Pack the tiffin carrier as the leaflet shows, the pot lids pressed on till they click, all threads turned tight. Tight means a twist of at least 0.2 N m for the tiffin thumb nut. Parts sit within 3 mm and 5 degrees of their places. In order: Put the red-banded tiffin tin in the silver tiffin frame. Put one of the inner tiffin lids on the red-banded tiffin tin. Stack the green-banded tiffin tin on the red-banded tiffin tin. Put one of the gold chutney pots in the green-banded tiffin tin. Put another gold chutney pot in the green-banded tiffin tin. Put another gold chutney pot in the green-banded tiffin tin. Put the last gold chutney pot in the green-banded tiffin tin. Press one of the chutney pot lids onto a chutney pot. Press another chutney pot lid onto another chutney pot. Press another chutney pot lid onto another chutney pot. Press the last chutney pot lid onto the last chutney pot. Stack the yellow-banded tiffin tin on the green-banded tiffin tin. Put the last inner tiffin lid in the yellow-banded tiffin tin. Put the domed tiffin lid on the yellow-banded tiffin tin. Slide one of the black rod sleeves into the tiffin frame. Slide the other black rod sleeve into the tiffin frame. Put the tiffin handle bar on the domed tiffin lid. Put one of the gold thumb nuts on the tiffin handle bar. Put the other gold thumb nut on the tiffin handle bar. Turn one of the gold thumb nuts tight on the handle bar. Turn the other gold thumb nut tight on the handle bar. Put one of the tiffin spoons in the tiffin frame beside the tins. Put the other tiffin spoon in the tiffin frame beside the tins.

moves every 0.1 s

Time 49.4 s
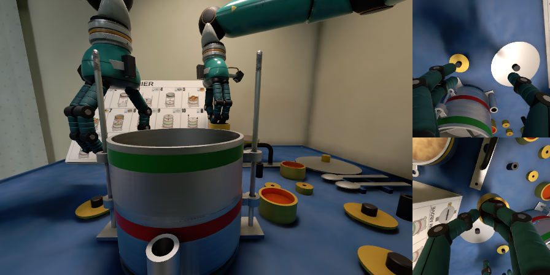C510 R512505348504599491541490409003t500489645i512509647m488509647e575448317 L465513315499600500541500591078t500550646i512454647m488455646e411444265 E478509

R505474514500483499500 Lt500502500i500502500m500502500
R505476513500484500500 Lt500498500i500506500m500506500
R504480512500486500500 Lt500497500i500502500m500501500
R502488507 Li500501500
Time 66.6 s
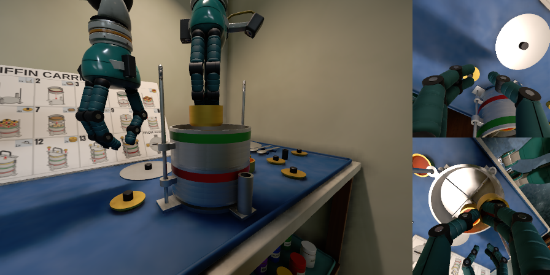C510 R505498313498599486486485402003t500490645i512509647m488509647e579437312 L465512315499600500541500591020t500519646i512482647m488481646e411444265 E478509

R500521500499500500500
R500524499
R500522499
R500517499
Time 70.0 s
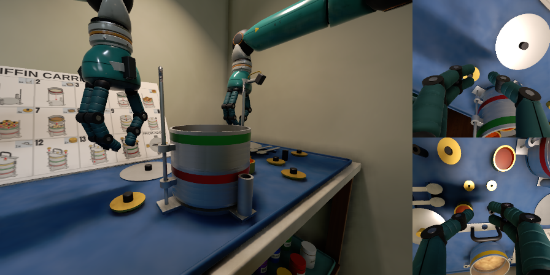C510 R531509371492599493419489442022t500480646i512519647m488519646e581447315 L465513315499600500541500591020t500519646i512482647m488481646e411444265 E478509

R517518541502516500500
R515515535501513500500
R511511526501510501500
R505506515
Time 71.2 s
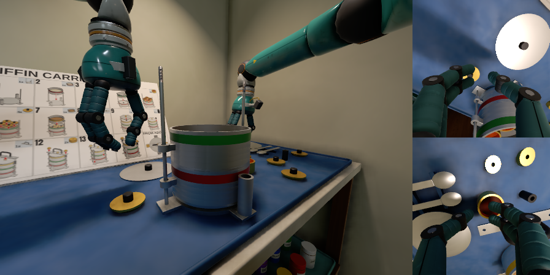C510 R538525384491599496410490457022t500480646i512519647m488519646e574458319 L465513315499600500541500591020t500519646i512482647m488481646e411444265 E478509

R500519500
R499513500
R500506500
R500502500
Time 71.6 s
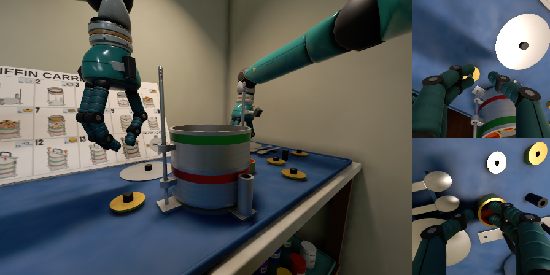C510 R537530384491599496410490457022t500480646i512519647m488519646e574461320 L465513315499600500541500591020t500519646i512482647m488481646e411444265 E478509

hold
Rt500505500i500495500m500496500
Rt500506500m500495500
Rt500506500i500495500
Rt500506500i500494500m500495500
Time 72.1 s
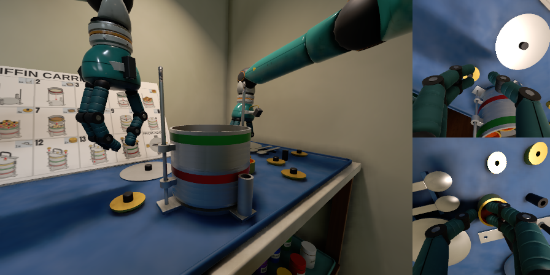C510 R537530384491599496410490457013t500485646i512515647m488515647e574461320 L465513315499600500541500591020t500519646i512482647m488481646e411444265 E478509

Rt500506500i500494500m500495500
Rt500506500i500494500m500495500
Rt500501499i500499499m500495500
Rt500502499i500498499m500499500
Rt500507497i500494498m500496498
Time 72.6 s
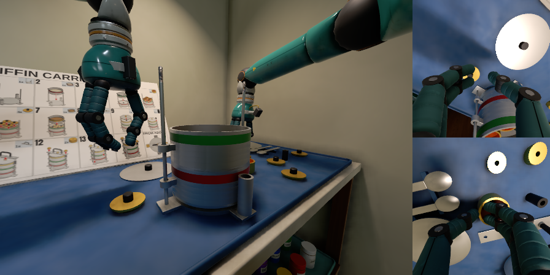C510 R537530384491599496410490457006t500488646i512511647m488511647e574461320 L465513315499600500541500591020t500519646i512482647m488481646e411444265 E478509

Rt500513494i500490496m500493496
Rt500516493i500487495m500490495
Ri500488495
Rm500490496
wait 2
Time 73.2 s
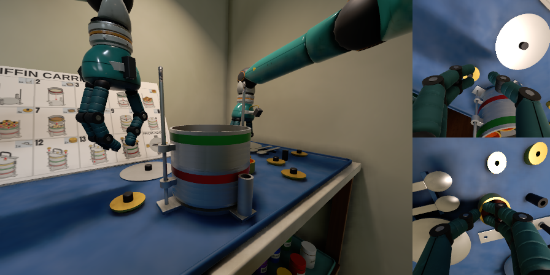C510 R537530384491599496410490457003t500491645i512510647m488510646e574461320 L465513315499600500541500591020t500519646i512482647m488481646e411444265 E478509

R500487500500498499500
R499474499500495499500
R496467495501487500500
R493467489502478499500
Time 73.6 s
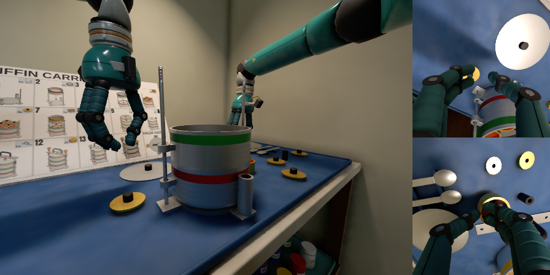C510 R537521383492600495415491449003t500491645i512510647m488511646e574457319 L465513315499600500541500591020t500519646i512482647m488481646e411444265 E478509

R487465481502471499500
R483464472502467499500
R479466465502464498500e508476491 Le500499500
R478469462501463498500e506478491
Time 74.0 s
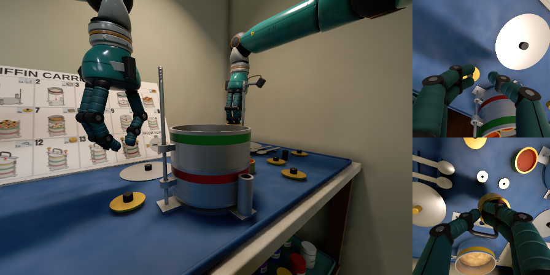C510 R529507373496600496448494415003t500491645i512510647m488511646e577448316 L465513315499600500541500591020t500519646i512482647m488481646e411444265 E478509

R477473460500463499500e503481493
R477476459500463499500e502485494
R476475457500463499500
R476477454499463498500
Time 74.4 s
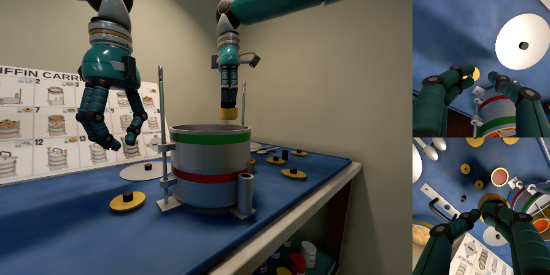C510 R519495355500600496501496400003t500491645i512510647m488511646e579440313 L465513315499600500541500591020t500519646i512482647m488481646e411444265 E478509

R477479452499463498500
R481484450498463498500t500513494m500489495
R487491448497463499500
R494498448497464499500
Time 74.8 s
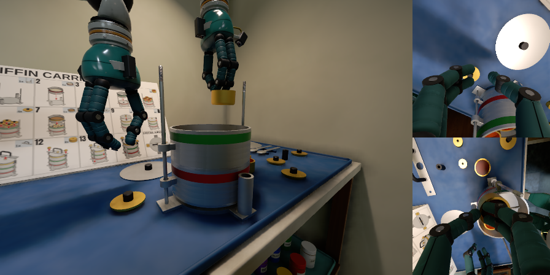C510 R510488334505600495553493416003t500491645i512510647m488510646e577436312 L465513315499600500541500591020t500519646i512482647m488481646e411444265 E478509

R500507455497466499500e505498498
R502514465497469499500
R502519479497475499500
R502521490498481499500
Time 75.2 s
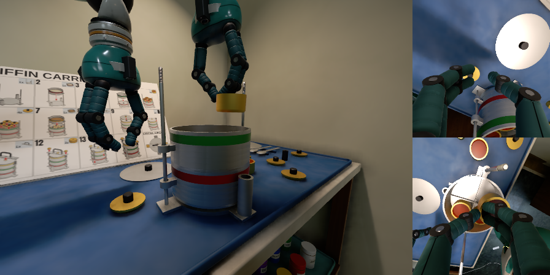C510 R510494318509600495585490449003t500491645i512510647m488510646e579438312 L465513315499600500541500591020t500519646i512482647m488481646e411444265 E478509

R501514496498490500500
R500505499499497500500
hold
hold
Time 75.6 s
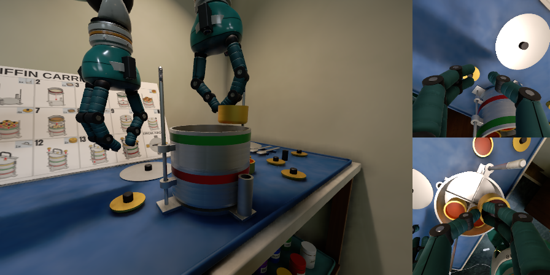C510 R511497317509599495590489457003t500491645i512510647m488510646e579439313 L465513315499600500541500591020t500519646i512482647m488481646e411444265 E478509

R499503500500500499500
R499507501500500497500
R499515501
R499522500
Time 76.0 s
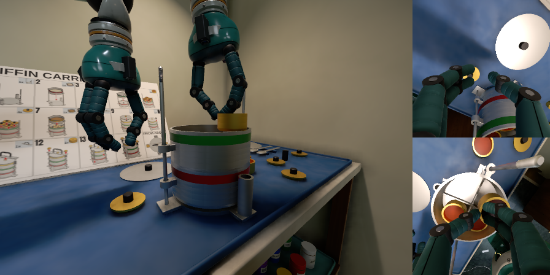C510 R510500317512599494589487457003t500491645i512510647m488510646e577441314 L465513315499600500541500591020t500519646i512482647m488481646e411444265 E478509

R501524499
R501522500
R501517500
R500513500e501503501
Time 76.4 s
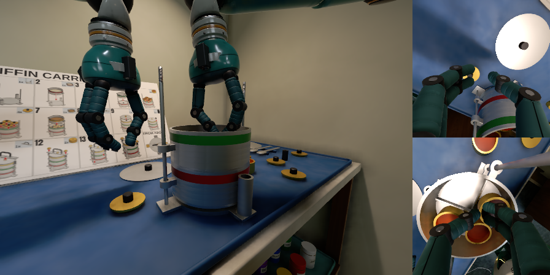C510 R511510317512599495589487457003t500491645i512510647m488510646e577445315 L465513315499600500541500591020t500519646i512482647m488481646e411444265 E478509

R500508500
R500504500
R500502500
hold
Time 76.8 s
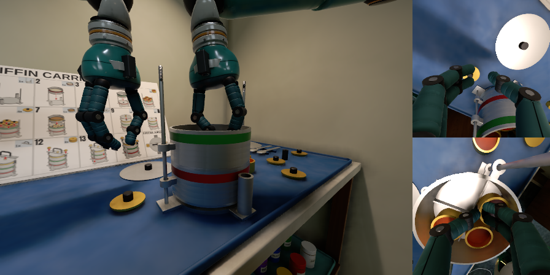C510 R511512317512599495589487457003t500491645i512510647m488510646e577445315 L465513315499600500541500591020t500519646i512482647m488481646e411444265 E478509

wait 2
R500499500t500507497i500494498m500494498
Rt500501500i500499500m500499500
R500499500t500498500i500502500m500502500
R500499500t500497500i500503500m500503500
R500498500t500497499i500504499m500504499
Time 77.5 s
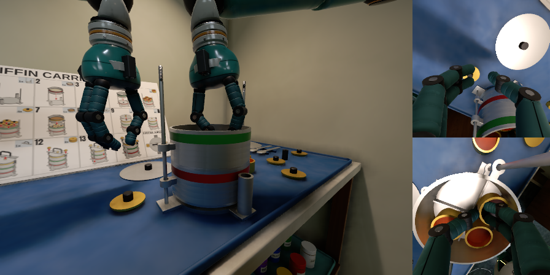C510 R511512317512599495589487457007t500488646i512512647m488513647e577445315 L465513315499600500541500591020t500519646i512482647m488481646e411444265 E478509

R500495500t500493500i500506500m500506500
R500485500t500494500i500505500
R500475501i500503500m500502500
R499470503500498500500
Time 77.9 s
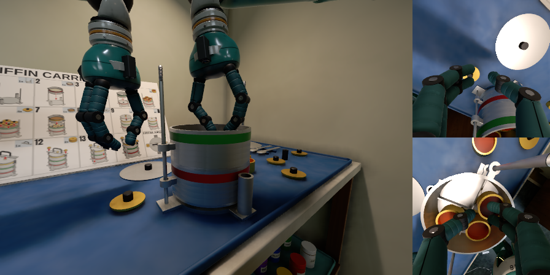C510 R511507317512599495589487457018t500482646i512517647m488517646e577442314 L465513315499600500541500591020t500519646i512482647m488481646e411444265 E478509

R496472507500496500500t500498500i500502500m500501500
R492477518500493501500
R490483529500492501500e487496501
R493495537500491500500m500501500e487501503
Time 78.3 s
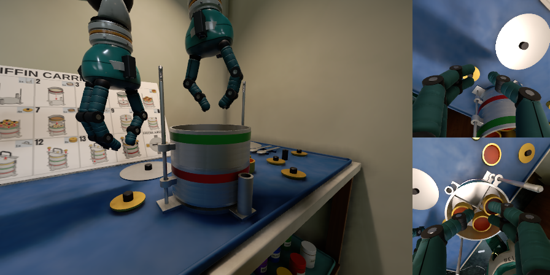C510 R508496323511599495592488464021t500480646i512519647m488518646e574440314 L465513315499600500541500591020t500519646i512482647m488481646e411444265 E478509

R498507539500490500500e491506504
R509518535500490501500e503514505
R519526529501490501500e515516503
R528531519501490501500
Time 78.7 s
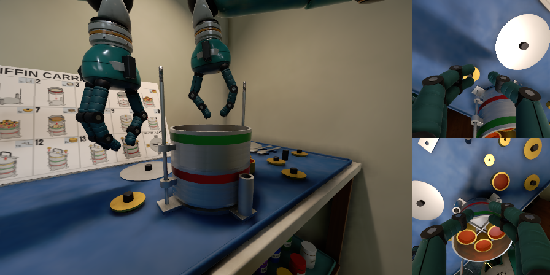C510 R511502340511599497597489479022t500480646i512519647m488519646e575445316 L465513315499600500541500591020t500519646i512482647m488481646e411444265 E478509

R532533509500491501500
R528527503500492501500
R521520500500494500500
R512511499501496500500
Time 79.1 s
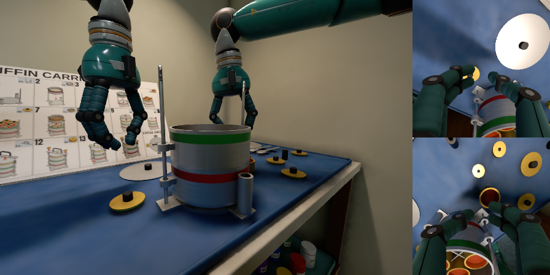C510 R522513342510599498599489490022t500480646i512519647m488519646e585450315 L465513315499600500541500591020t500519646i512482647m488481646e411444265 E478509

hold
R500500500500500500500
hold
R500502500
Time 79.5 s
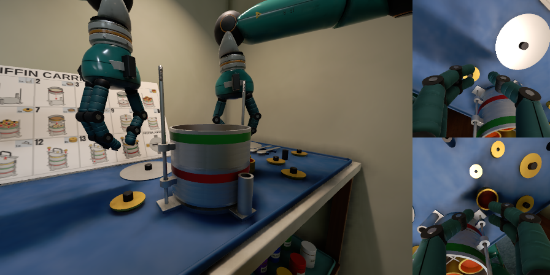C510 R524515342510599499599490492022t500480646i512519647m488519646e587450314 L465513315499600500541500591020t500519646i512482647m488481646e411444265 E478509

R499514500
R499526501
R499530501
R499526500
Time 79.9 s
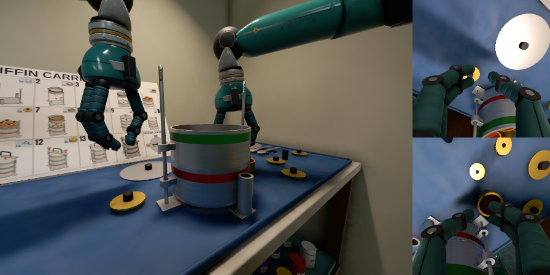C510 R524524342511599499599489492022t500480646i512519647m488519646e586454315 L465513315499600500541500591020t500519646i512482647m488481646e411444265 E478509

R500519499
R500513500500500500500e499503501
R500507500e499498500
Re499499500
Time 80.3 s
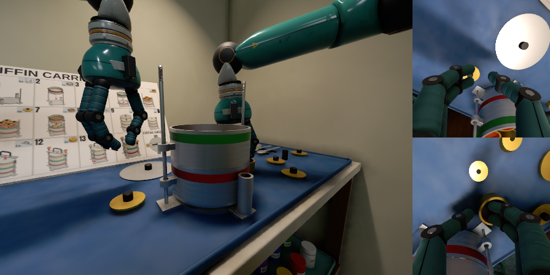C510 R524530342511599498599489492022t500480646i512519647m488519646e585456316 L465513315499600500541500591020t500519646i512482647m488481646e411444265 E478509

hold
Rt500505500i500495500m500496500
Ri500494500m500495500
Rt500505500
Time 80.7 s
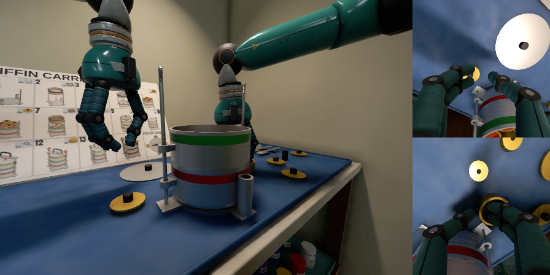C510 R524530342511599498599489492016t500483646i512516647m488516646e585456316 L465513315499600500541500591020t500519646i512482647m488481646e411444265 E478509

Rt500505500i500494500m500495500
Rt500505500i500494500m500495500
Rt500505500i500494500m500495500
Rt500505500i500494499m500495500
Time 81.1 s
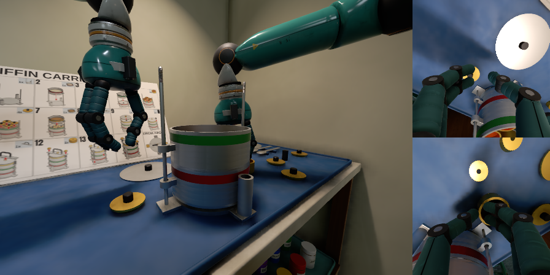C510 R524530342511599498599489492007t500488646i512511647m488512647e585456316 L465513315499600500541500591020t500519646i512482647m488481646e411444265 E478509

Rt500503498i500497498m500498499
Rt500508496i500493497m500494497
Rt500513493i500490495m500491495
Rt500514493i500489495m500490495
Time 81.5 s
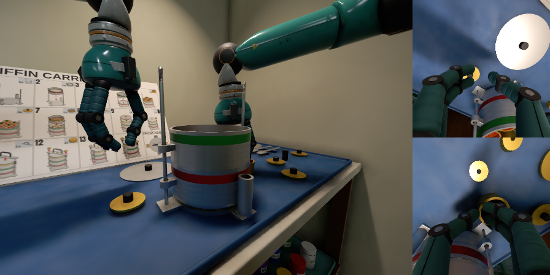C510 R524530342511599498599489492004t500489645i512510647m488511646e585456316 L465513315499600500541500591020t500519646i512482647m488481646e411444265 E478509

Ri500489495
hold
Rt500513494
hold
R500498500
R500488501
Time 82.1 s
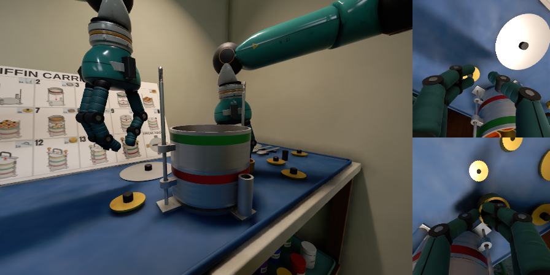C510 R524530342511599498599489492003t500490645i512509647m488510646e585456316 L465513315499600500541500591020t500519646i512482647m488481646e411444265 E478509

R499476502500498500500
R496469505500491501500
R493466507499483501500
R491463506499476501500
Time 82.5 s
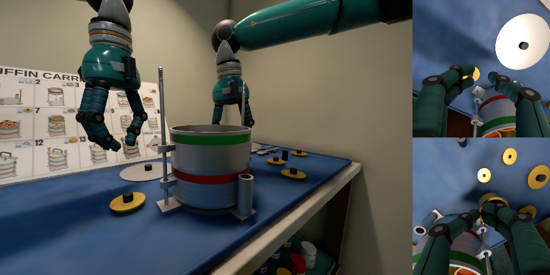C510 R522518344510600499599490505003t500490645i512509647m488510646e585452315 L465513315499600500541500591020t500519646i512482647m488481646e411444265 E478509

R489461502500471501500
R489460494500469501500
R489460485500467501500e498483495
R488463478500466500500e497483495
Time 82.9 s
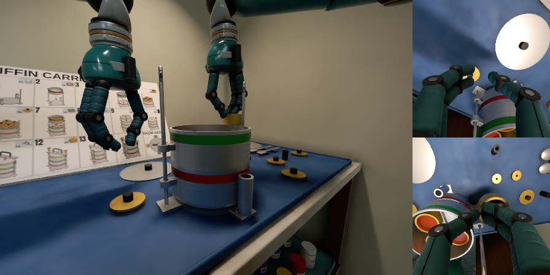C510 R517501342507600503587493548003t500490645i512509647m488510646e583446314 L465513315499600500541500591020t500519646i512482647m488481646e411444265 E478509

R487468473500466500500e496486496
R485477468500466500500e496489497
R484487467501467500500
R485499469501469499500
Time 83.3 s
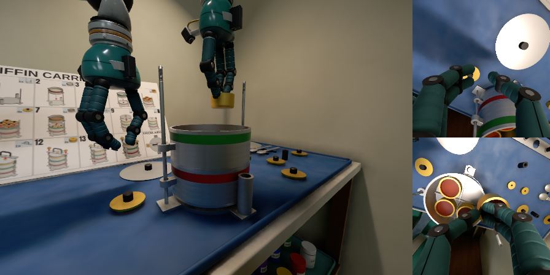C510 R511490329504600507552492585003t500490645i512509647m488510646e581441313 L465513315499600500541500591020t500519646i512482647m488481646e411444265 E478509

R488509474501473499500
R492517483501478499500
R496518491500483500500
R499512497500491500500
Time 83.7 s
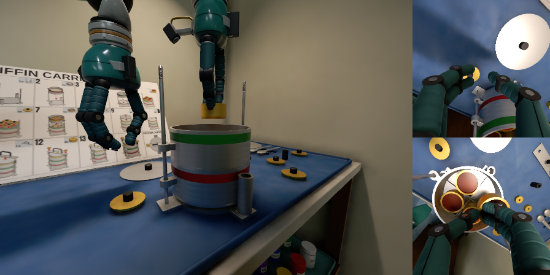C510 R507497321502600509519491598003t500490645i512509647m488510646e579443314 L465513315499600500541500591020t500519646i512482647m488481646e411444265 E478509

hold
hold
hold
R500503499501500501500
R500508499502500501500
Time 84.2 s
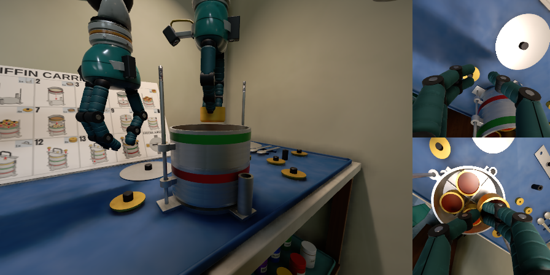C510 R507498321501599510518490598003t500490645i512509647m488510646e580444314 L465513315499600500541500591020t500519646i512482647m488481646e411444265 E478509

R500516499
R500522500
R500524501
R500522501e502507502
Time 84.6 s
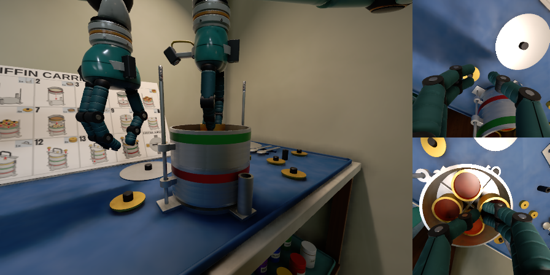C510 R507507321502599511519489598003t500490645i512509647m488510646e580448316 L465513315499600500541500591020t500519646i512482647m488481646e411444265 E478509

R500518500e501503501
R500512500e501503502
R500508500
R500505500
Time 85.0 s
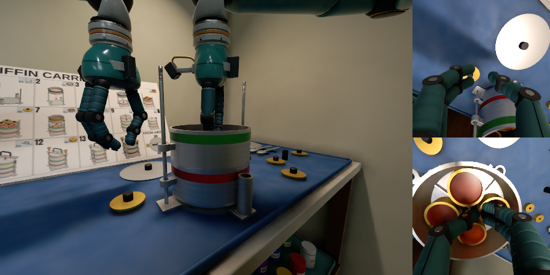C510 R507512321502599511519489598003t500490645i512509647m488510646e580449316 L465513315499600500541500591020t500519646i512482647m488481646e411444265 E478509

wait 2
Rt500507498i500494498m500496499
Rt500499500i500499500m500499500
R500499500t500498500i500502500m500501500
Rt500497500i500503500m500503500
R500498500t500497500i500504500m500504500
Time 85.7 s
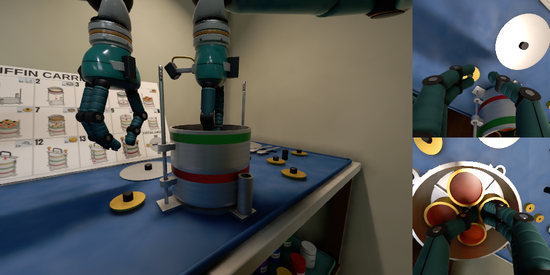C510 R507512321502599511519489598007t500487645i512511647m488511646e580450316 L465513315499600500541500591020t500519646i512482647m488481646e411444265 E478509

R500495500t500495500i500507500m500506500
R500483500m500505500
R501471501500501500500i500504500
R503467505500504501500t500498500
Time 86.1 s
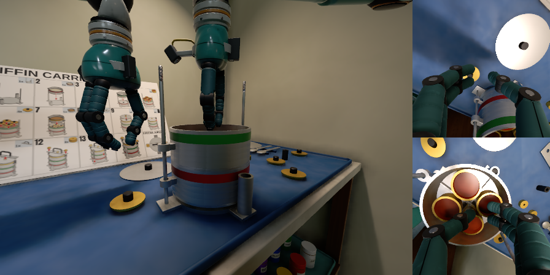C510 R507503321501599511520489597018t500482645i512517647m488517646e580447315 L465513315499600500541500591020t500519646i512482647m488481646e411444265 E478509

R507471511499507501500t500498500i500501500m500502500
R514479524498510501500
R521487536497512501500
R527499543497513501500e517503495
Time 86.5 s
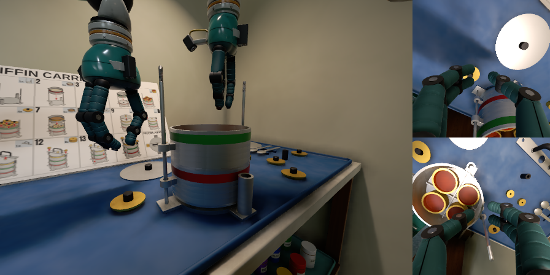C510 R514495333501600508535493593021t500481645i512518647m488519646e585445313 L465513315499600500541500591020t500519646i512482647m488481646e411444265 E478509

R531509544497513501500
R535518538498513501500
R539523532498513501500
R543525525498513501500
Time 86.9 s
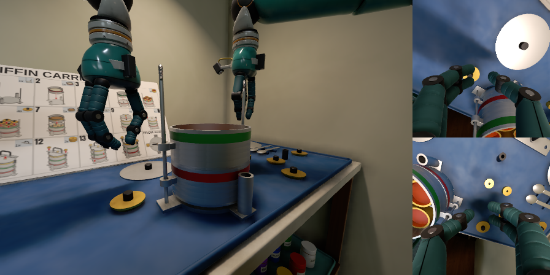C510 R530503348500600503553497585021t500481645i512518647m488519646e594449311 L465512315499600500541500591020t500519646i512482647m488481646e411444265 E478509

R545525519499512501500
R547526515499511500500
R546525512498511500500e524505486
R539521509498510501500e520503487
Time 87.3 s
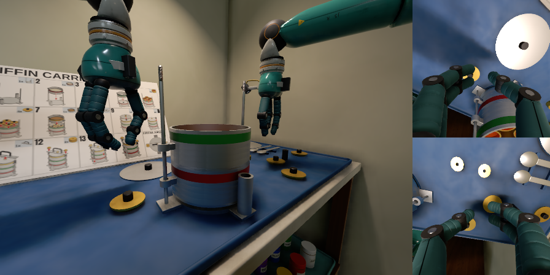C510 R550514354500600501566499575021t500481645i512518647m488519646e605453305 L465513315499600500541500591020t500519646i512482647m488481646e411444265 E478509

R530515507499508501500e514501490
R517510504499504500500e506502496
hold
R500500500
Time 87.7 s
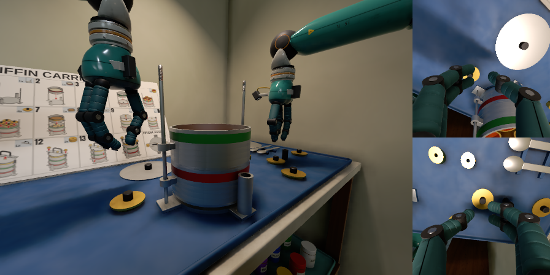C510 R557518355499600500570501571021t500481645i512518647m488519646e609454302 L465513315499600500541500591020t500519646i512482647m488481646e411444265 E478509

hold
R500502500
R500513500
R499525500500500499500
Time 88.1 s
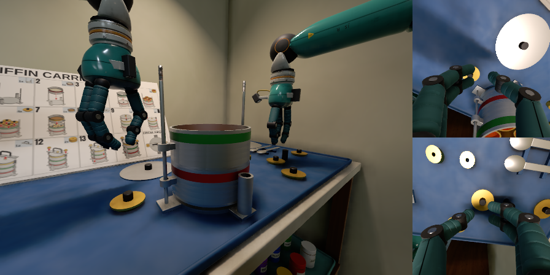C510 R557521355500600500570500571021t500481645i512518647m488519646e609454303 L465513315499600500541500591020t500519646i512482647m488481646e411444265 E478509

R499529500
R500526499
R501519499
R500512500
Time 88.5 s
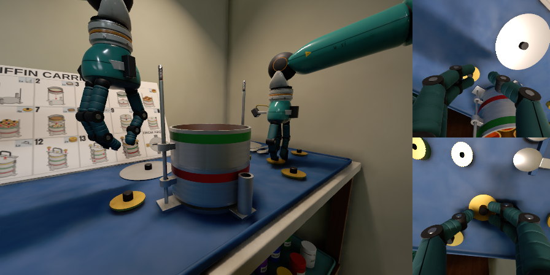C510 R557531355501600500570500571021t500481645i512518647m488519646e609458304 L465513315499600500541500591020t500519646i512482647m488481646e411444265 E478509

R500506500
R500502500
R500500500
Rt500504500i500495500m500497500
Rt500505500i500494500m500496500
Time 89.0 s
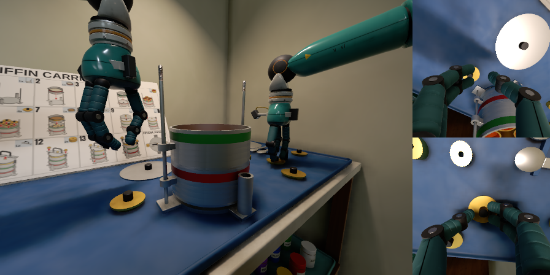C510 R557532355500600500570500571020t500481645i512518647m488518646e608458304 L465513315499600500541500591020t500519646i512482647m488481646e411444265 E478509

Rt500505500
Rt500505500i500494499m500496500
Rt500505500i500494499m500496500
Rt500505500i500494500m500496500
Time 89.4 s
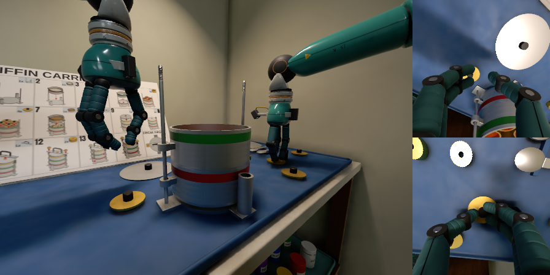C510 R557532355500600500570500571007t500488646i512510647m488513646e608458304 L465513315499600500541500591020t500519646i512482647m488481646e411444265 E478509

Rt500499500i500501500m500496500
Rt500501499i500499499m500500501
Rt500507497i500495498m500496499
Rt500514494i500490496m500493496
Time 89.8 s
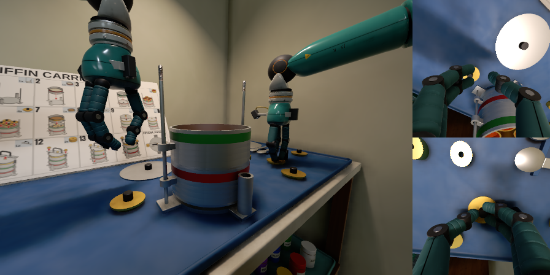C510 R557532355500600500570500571005t500489645i512509646m488512647e608458304 L465513315499600500541500591020t500519646i512482647m488481646e411444265 E478509

Rt500512495m500492496
hold
Rm500492497
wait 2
R499486499500498500500
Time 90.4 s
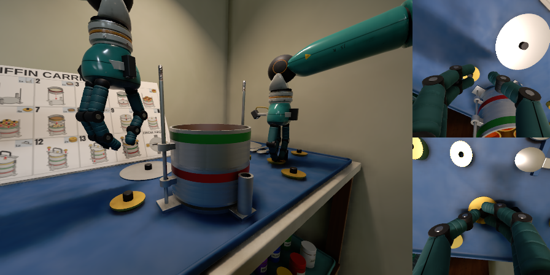C510 R557532355500600500570500571003t500490645i512509646m488512646e608458304 L465513315499600500541500591020t500519646i512482647m488481646e411444265 E478509

R498472497500496500500
R494462488500491500500
R490459478499488500500
R487459470500486500500t500510496m500491497
